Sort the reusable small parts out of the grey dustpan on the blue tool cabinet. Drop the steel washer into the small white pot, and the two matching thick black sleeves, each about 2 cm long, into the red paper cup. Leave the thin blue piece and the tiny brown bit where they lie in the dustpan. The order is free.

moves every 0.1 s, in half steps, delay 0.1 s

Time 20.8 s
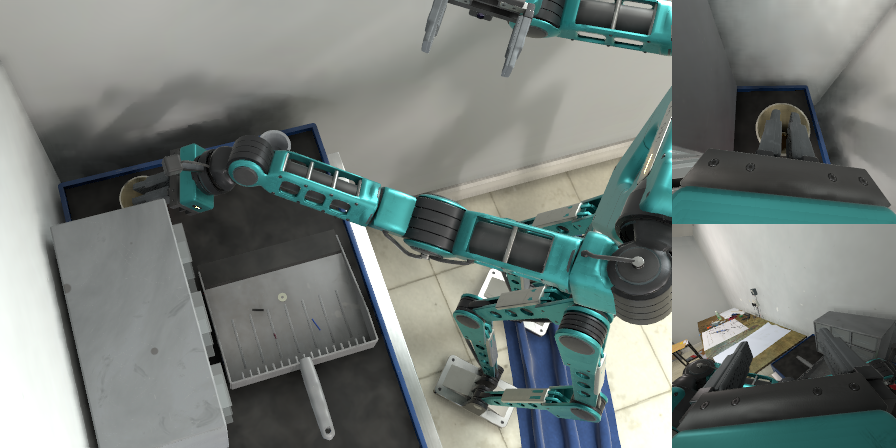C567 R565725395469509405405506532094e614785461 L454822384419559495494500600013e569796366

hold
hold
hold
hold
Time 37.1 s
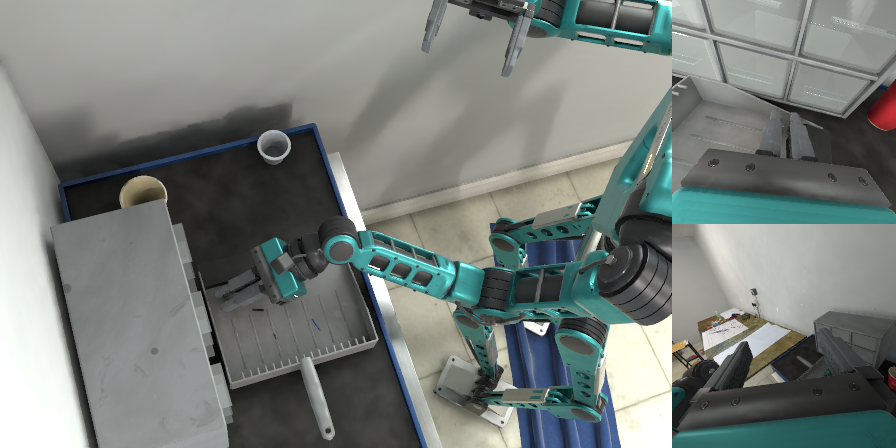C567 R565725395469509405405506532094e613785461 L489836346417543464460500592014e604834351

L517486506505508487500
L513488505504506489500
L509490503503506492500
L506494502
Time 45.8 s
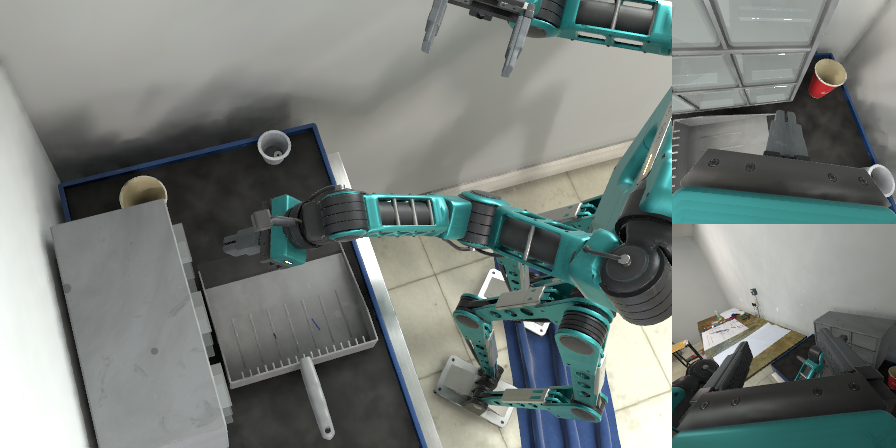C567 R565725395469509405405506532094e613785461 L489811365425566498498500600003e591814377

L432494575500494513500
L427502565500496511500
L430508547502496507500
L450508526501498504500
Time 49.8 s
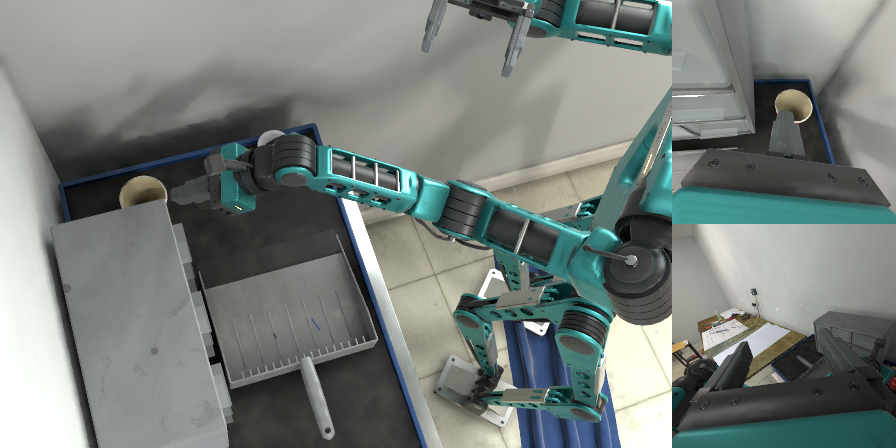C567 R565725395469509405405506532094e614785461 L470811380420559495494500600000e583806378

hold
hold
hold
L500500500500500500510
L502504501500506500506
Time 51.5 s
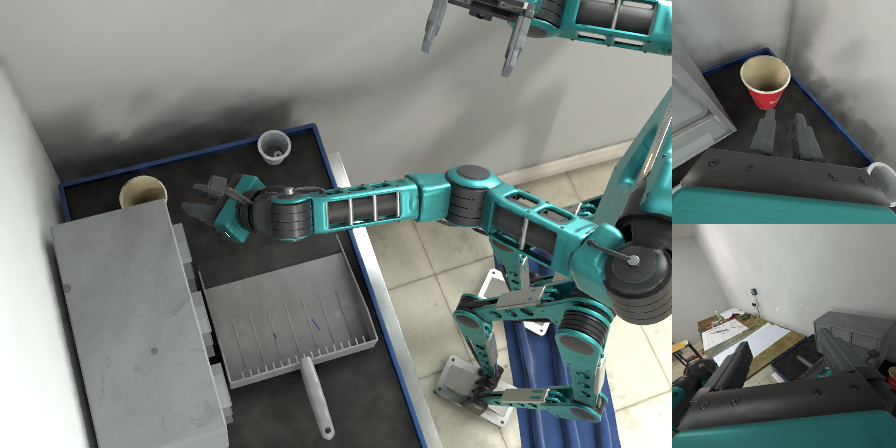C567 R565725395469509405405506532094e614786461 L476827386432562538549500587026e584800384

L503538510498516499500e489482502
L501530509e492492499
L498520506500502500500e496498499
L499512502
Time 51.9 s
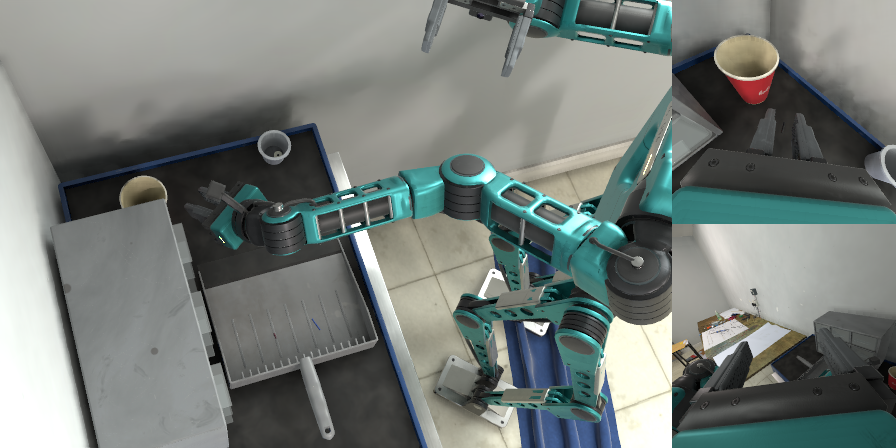C567 R565725395469509405405506532094e614786461 L477834388436563544557500582026e583798384

hold
hold
hold
L500502500500500500491
L497506501
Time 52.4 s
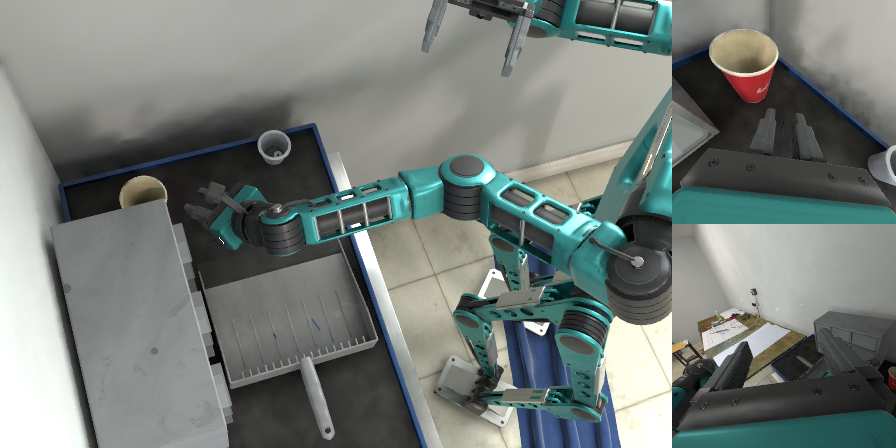C567 R565725395469509405405506532094e613785461 L477836388436563544557500582026e582798384

L497510503501500498500
L497510503
L499510504
L499510504
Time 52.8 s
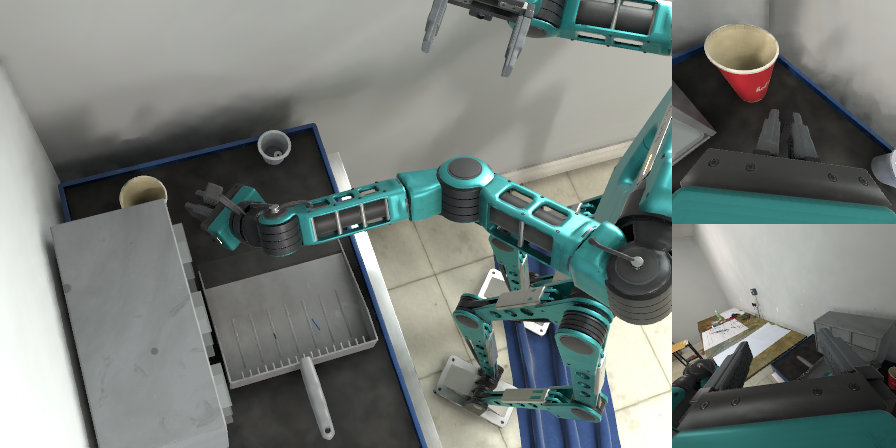C567 R565725395469509405405506532094e613785461 L476837389437563545557500582017e582798383

L499510504
L499510502
L499510502e497496501
L497508501
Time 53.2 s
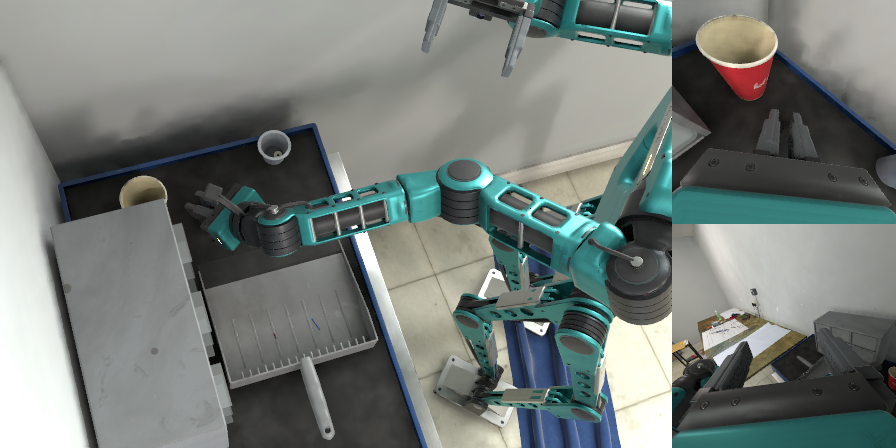C567 R565725395469509405405506532094e613785461 L476840389437563545557500582017e582799383

L499506504
L499506502
L499506502
L497508501
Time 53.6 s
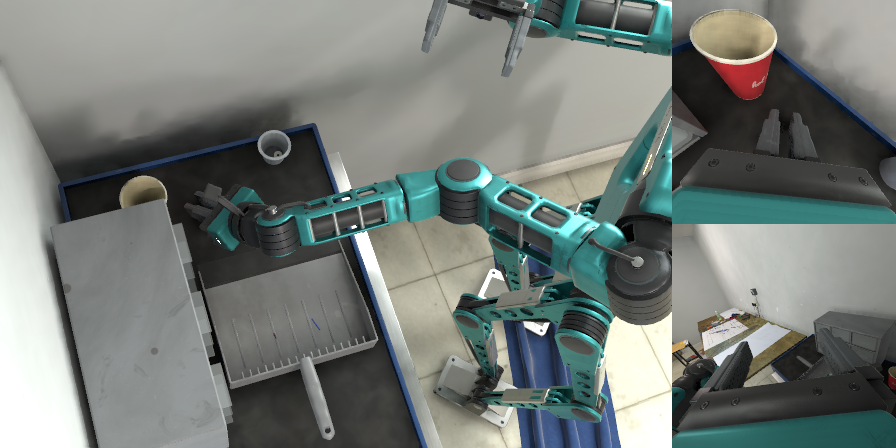C567 R565725395469509405405506532094e613785461 L475841390437563545557500582017e581798383

L497512501
L500502500
hold
hold
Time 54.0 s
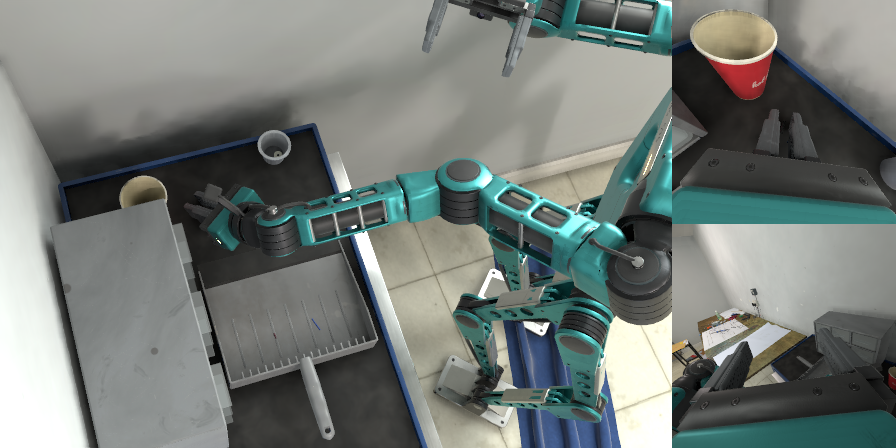C567 R565725395469509405405506532094e613786461 L475841390436563545557500582017e581798383

hold
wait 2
L500502500500500500483
hold
hold
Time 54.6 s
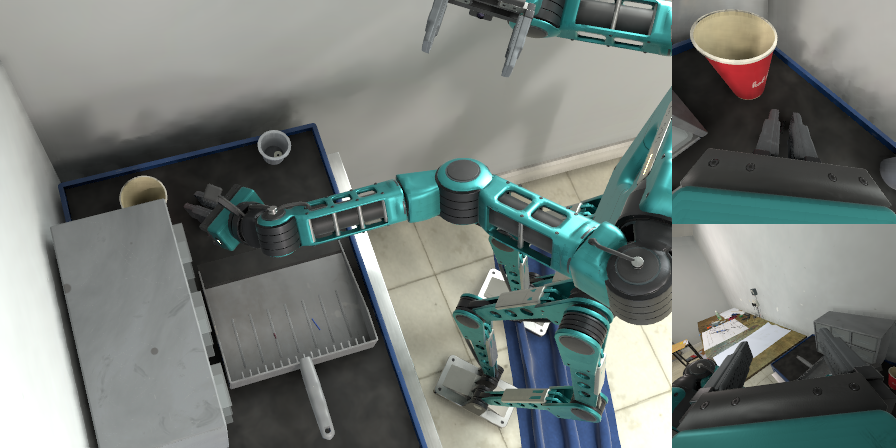C567 R565725395469509405405506532094e613786461 L475841390436563544557500582011e581799382

hold
hold
hold
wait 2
Le497492503
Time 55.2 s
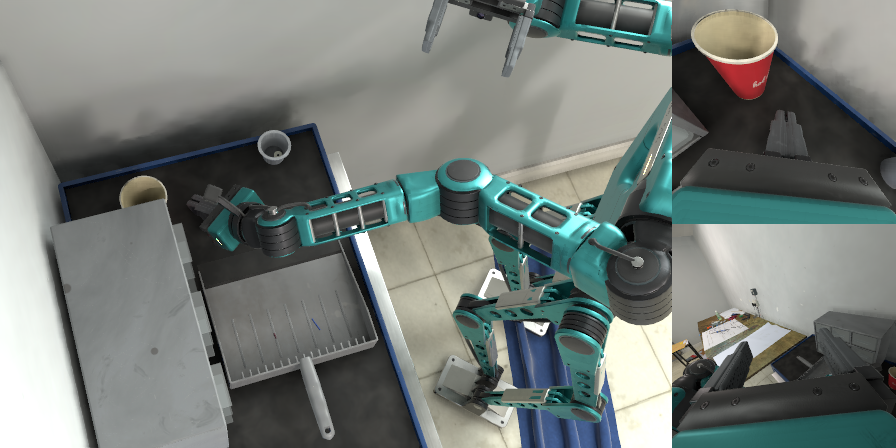C567 R565725395469509405405506532094e613785461 L475841390436563545557500582003e581799383

Le494474511
Le491462514
Le489458513
Le488456510
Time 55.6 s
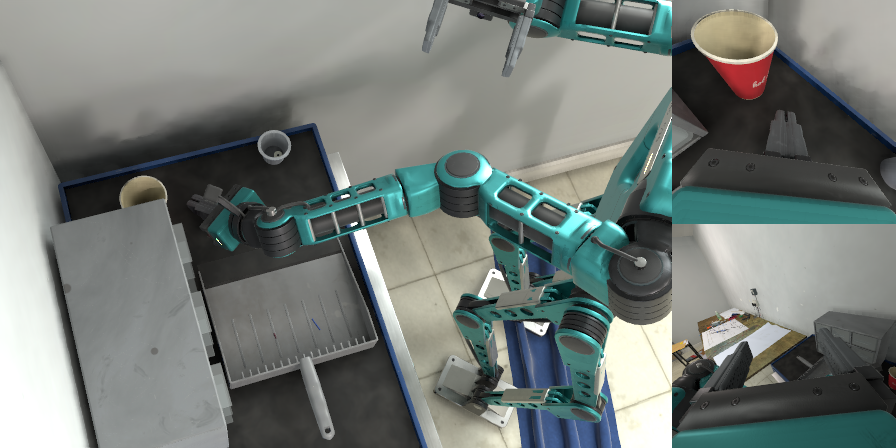C567 R565725395469509405405506532094e613785461 L475841390436563545557500582003e580794384

Le486456508
Le486458503
Le485458501
Le485456499
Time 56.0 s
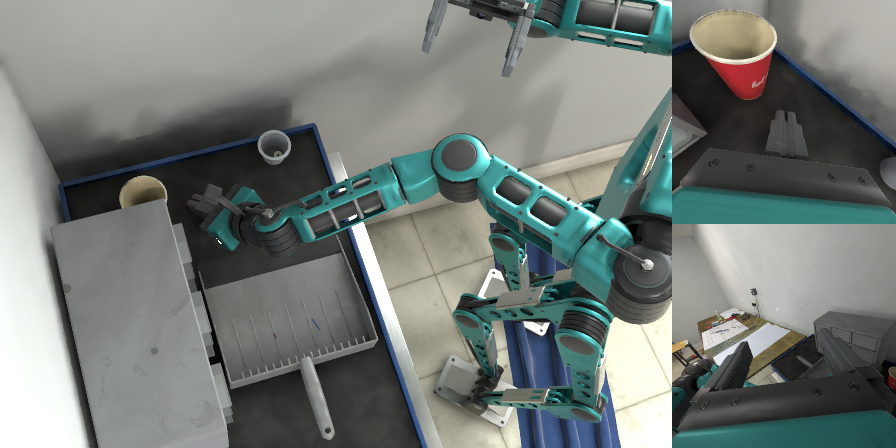C567 R565725395469509405405506532094e613785461 L475841390436563545557500582003e577784386

Le483456494
Le481454489
Le483460488
L499500497e484462486
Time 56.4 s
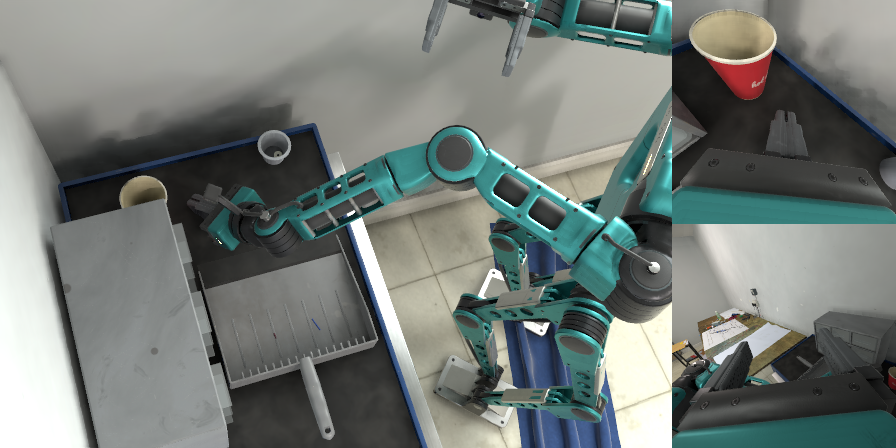C567 R565725395469509405405506532094e613786461 L475841390436563545557500582003e573772384

L498484499e494462494
L498462499e503462503
L500434500500496500500
L498416499500490500500
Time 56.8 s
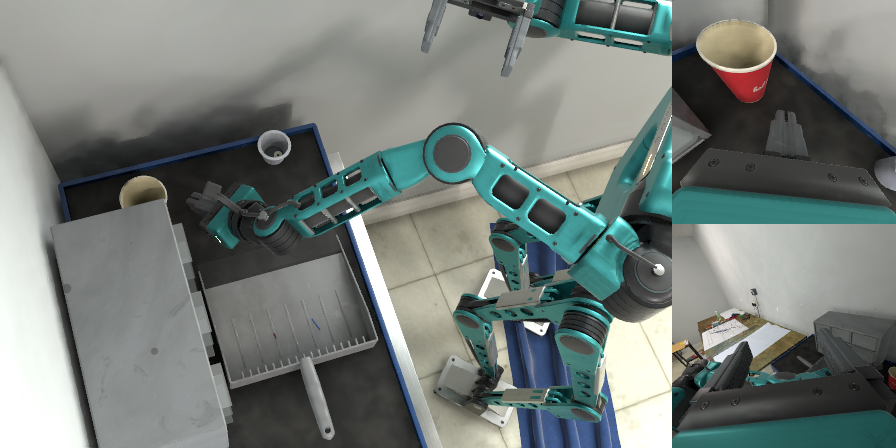C567 R565725395469509405405506532094e614785461 L475835390436563544557500582003e573763385

L496410499499482502500e524436522
L495414496501472503500e530434522
L495432496501466503500
L493456495499466502500
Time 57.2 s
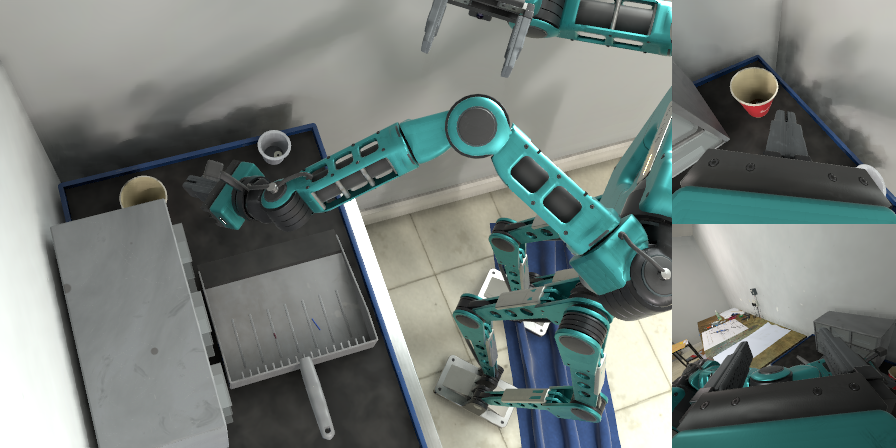C567 R565725395469509405405506532094e613786461 L475819389430562536545500589003e577753388

L491476495499464502500e521476512
L492484493501464503500e511476504
L489488494501466503500
L487492495499468502500e498486493
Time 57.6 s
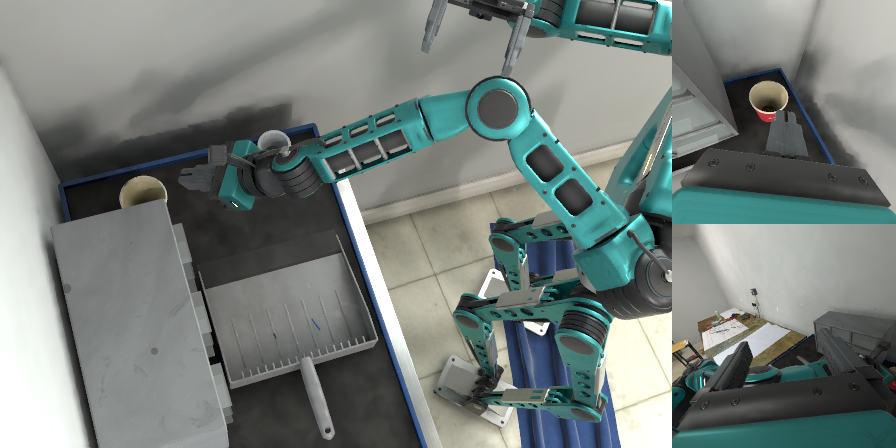C567 R565725395469509405405506532094e613785461 L473811388422561515520500598003e582747391

L481498495499472502500e495506496
L475502493501478503500e494534504
L473510492502484501500e492550505
L474514495502490501500e489548500
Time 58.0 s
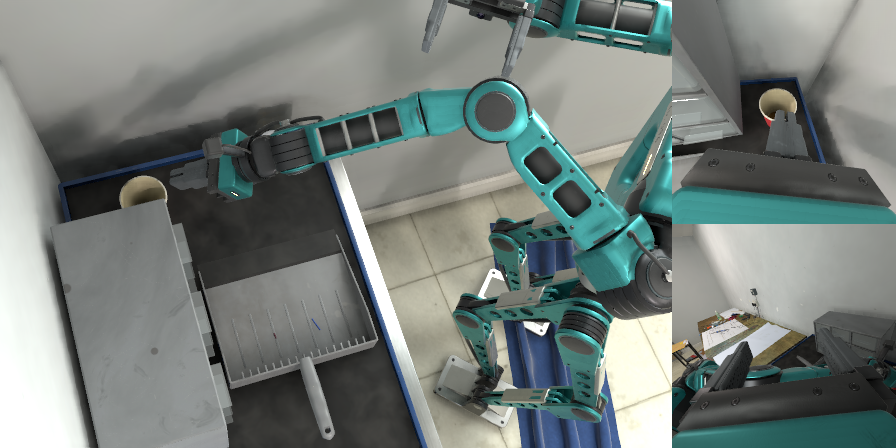C567 R565725395469509405405506532094e613786461 L469811387420560499499501600003e581749391

L480512497500494500500e491536497
Le491516497
L498502499
hold
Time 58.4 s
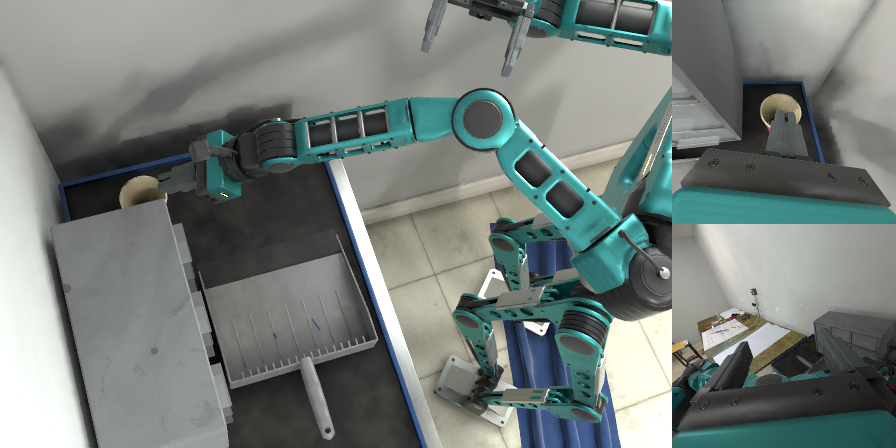C567 R565725395469509405405506532094e613785461 L465813386420560495494500600003e579757391

hold
hold
L488502498
L474504497
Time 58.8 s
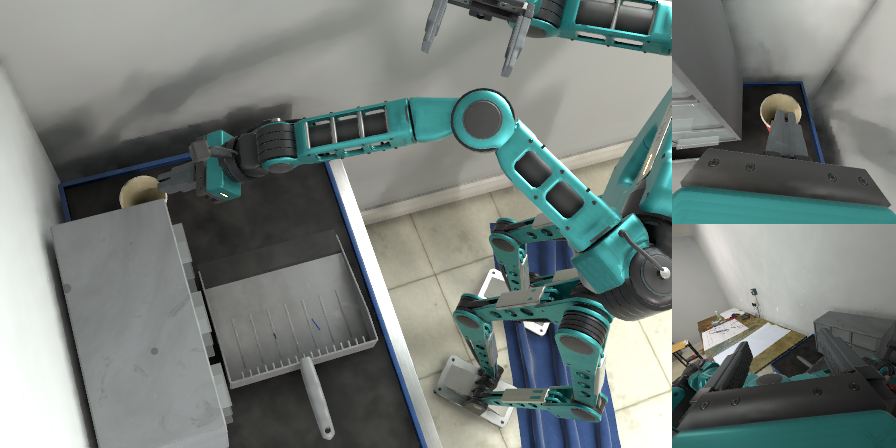C567 R565725395469509405405506532094e614785461 L465813386420560495494500600003e578757390

L461512496501500503500
L457518495501500503500
L467528497
L479532499
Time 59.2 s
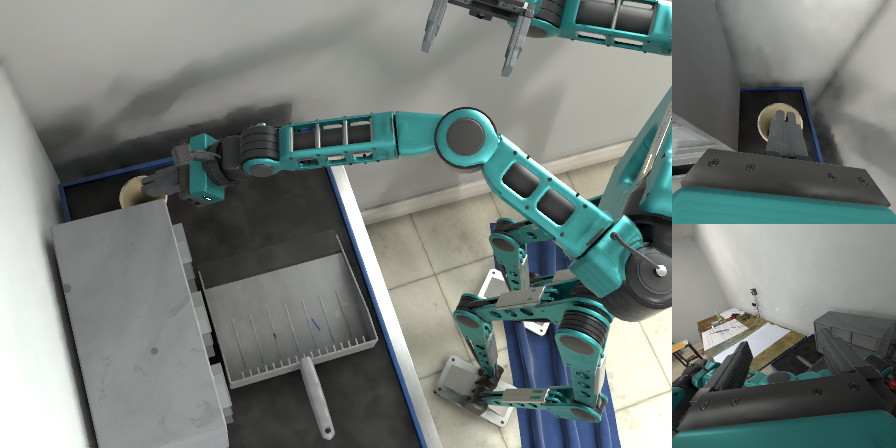C567 R565725395469509405405506532094e614785461 L457815385420559495494500600003e573764385

L489528500
L496522499500500500511
L500512500
hold
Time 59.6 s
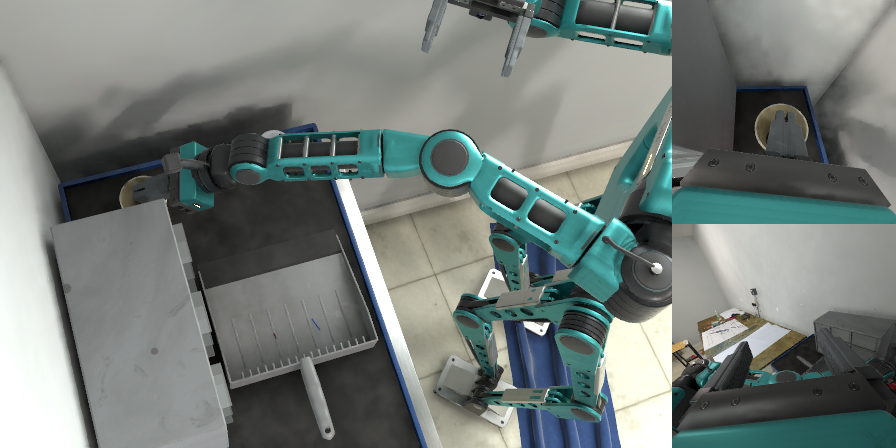C567 R565725395469509405405506532094e614785461 L454822384420559495494500600008e570771380

L500500500
hold
hold
hold
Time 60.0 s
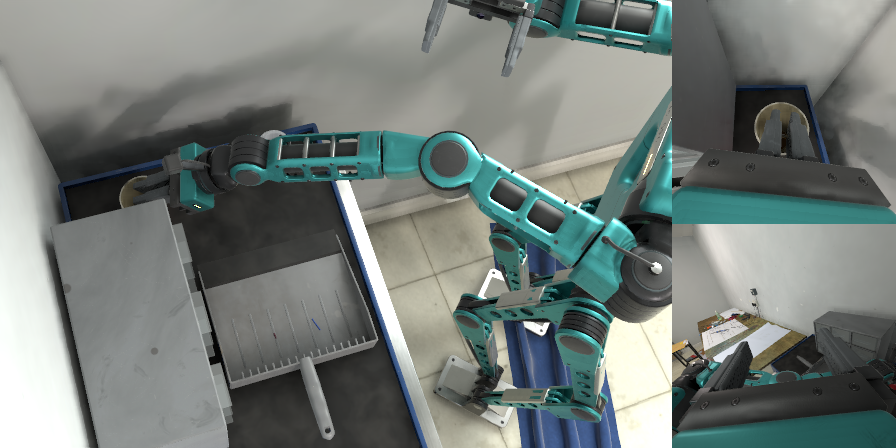C567 R565725395469509405405506532094e614785461 L454822385419559495494500600014e570771380

hold
hold
hold
hold
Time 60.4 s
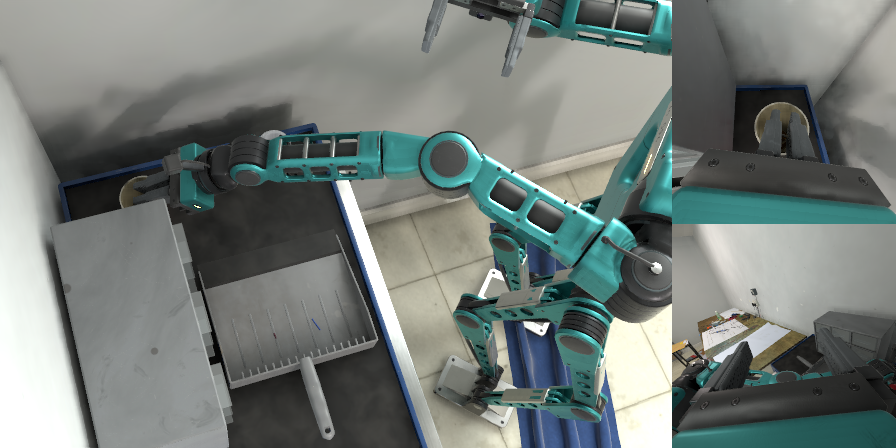C567 R565725395469509405405506532094e614785461 L454822385419559495494500600014e570771380

hold
hold
hold
hold
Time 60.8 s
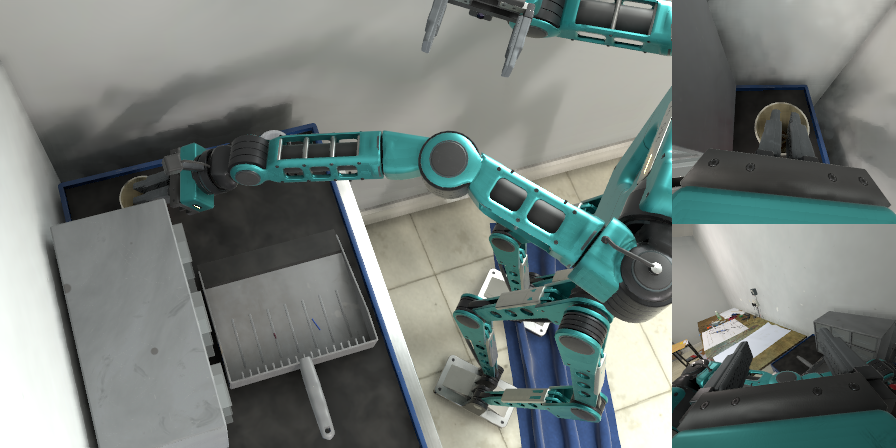C567 R565725395469509405405506532094e614785461 L454822384419559495494500600014e570771380

hold
hold
hold
L500480500500500500503
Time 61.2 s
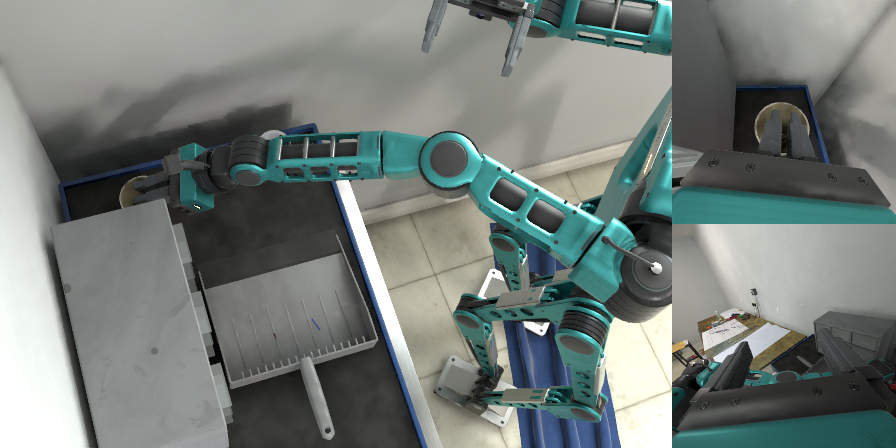C567 R565725395469509405405506532094e614785461 L454822385419559495494500600014e570771380

L501460503500500500523
L508448507500502500500
L514446507500504500540
L521444512499506502540
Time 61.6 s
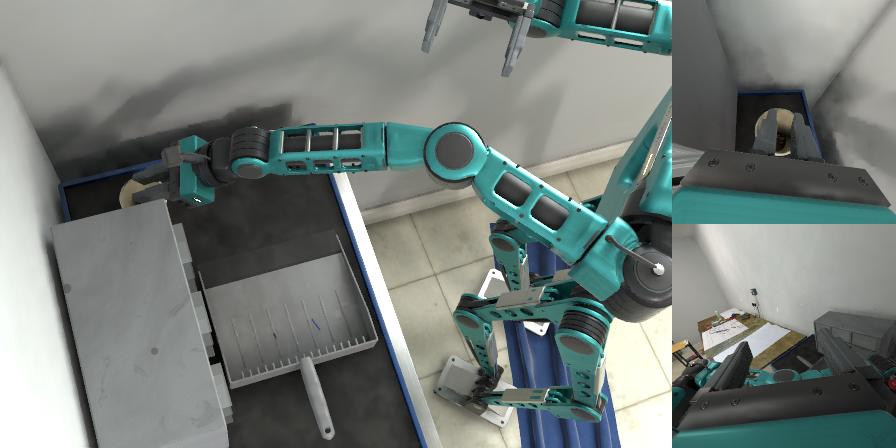C567 R565725395469509405405506532094e614785461 L456813385419559496495500600031e572763384

L526450516500508500540
L526460516500506500540
L519472511500504500540
L511486506
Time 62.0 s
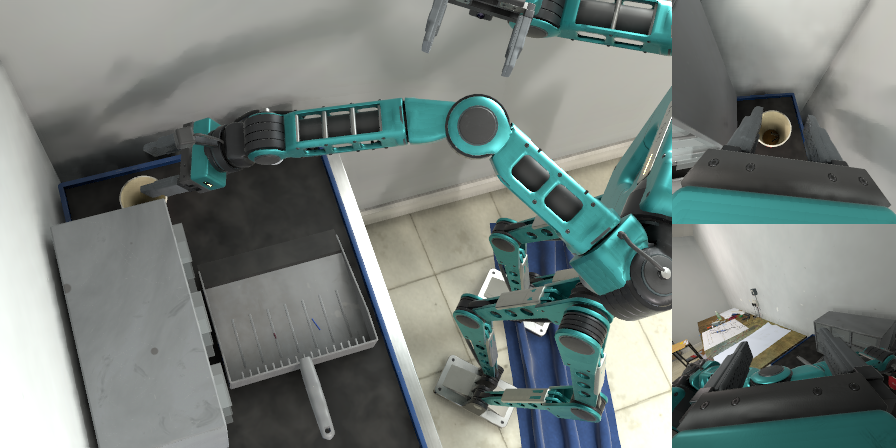C567 R565725395469509405405506531094e613785461 L461803389419558500500500600067e577753389

hold
hold
hold
hold
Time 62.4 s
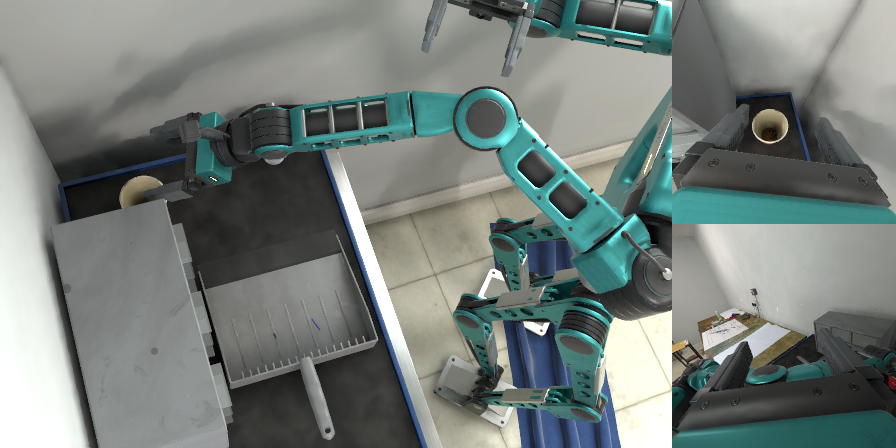C567 R565725395469509405405506532094e614785461 L462802389419559500500500600094e578752389

L501500498500502500500
hold
hold
hold
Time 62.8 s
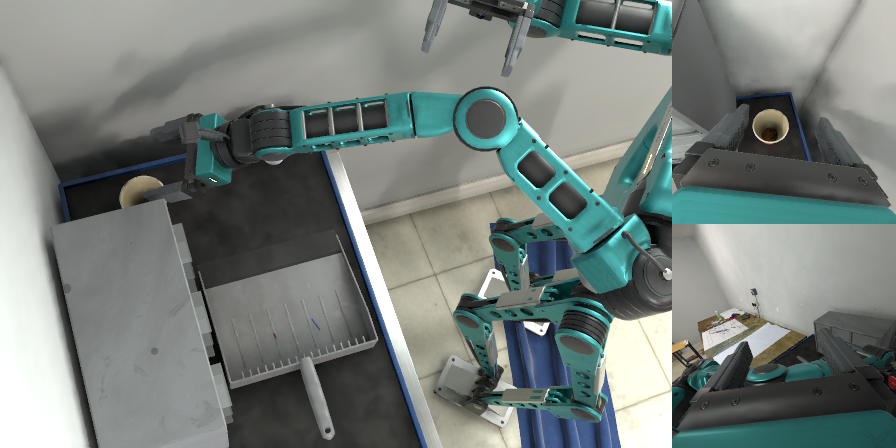C567 R565725395469509405405506532094e614785461 L462802389419559501501500600094e578751389

hold
hold
hold
hold
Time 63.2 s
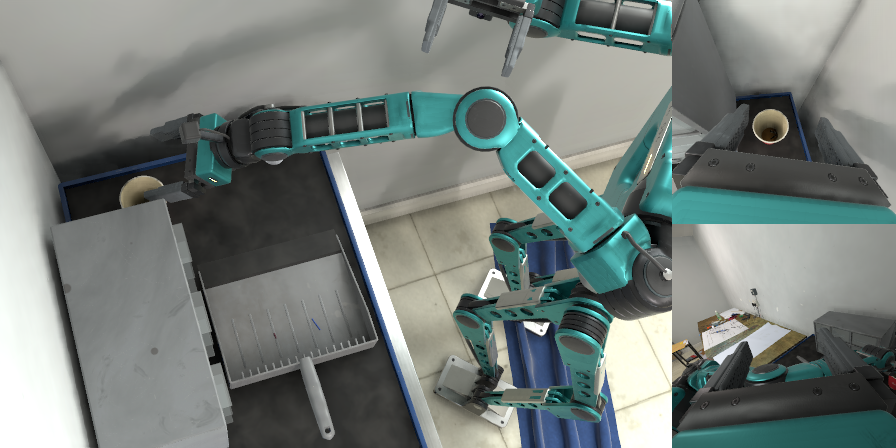C567 R565725395469509405405506532094e614785461 L462802389419559501501500600094e578751389

hold
hold
hold
hold
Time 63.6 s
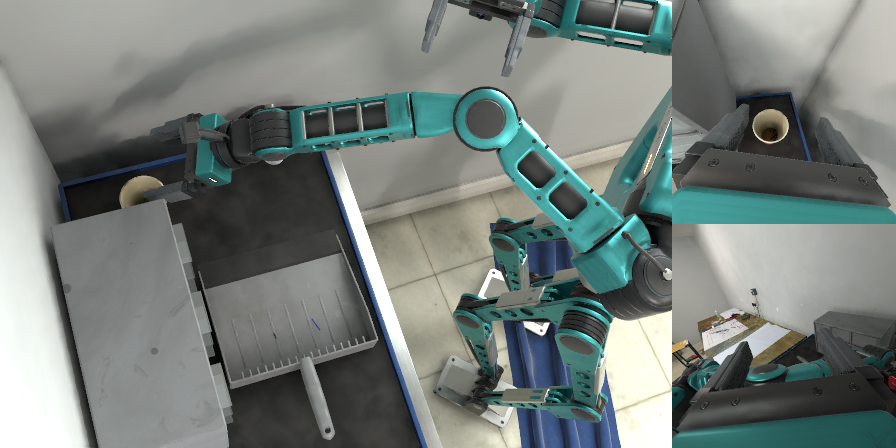C567 R565725395469509405405506532094e614785461 L462802389419559501501500600094e578751389

done
